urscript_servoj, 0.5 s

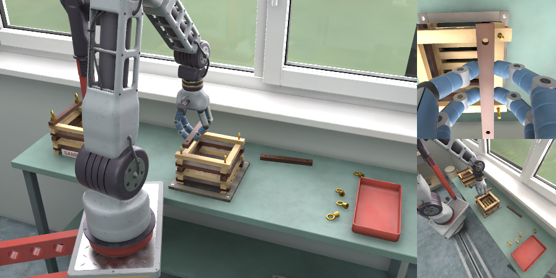R joints -58 7 133 0 40 -99, 505 311 879, 0 1 -100, -92 40 0, 12, tips 18 -14 146, 18 14 145, -18 14 146, -18 -14 146. Torso joints 296. Base. Camera 485 -894 1584, 5 86 -52, 100 -5 0
servoj([-1.0172, 0.1213, 2.3226, 0.0053, 0.6902, -1.7214])
rq_move(230)
set_thumb([0.018, -0.014, 0.146])
set_index([0.018, 0.014, 0.145])
set_middle([-0.018, 0.014, 0.146])
set_ring([-0.018, -0.014, 0.146])
set_torso([0.296])
set_base([0.000, 0.000, 0.0000])

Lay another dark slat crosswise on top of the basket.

servoj([-1.0519, 0.1216, 2.3268, 0.0086, 0.6869, -1.6857])
rq_move(255)
set_thumb([0.018, 0.002, 0.139])
set_index([0.018, -0.008, 0.135])
set_middle([-0.018, -0.009, 0.135])
set_ring([-0.018, 0.010, 0.134])
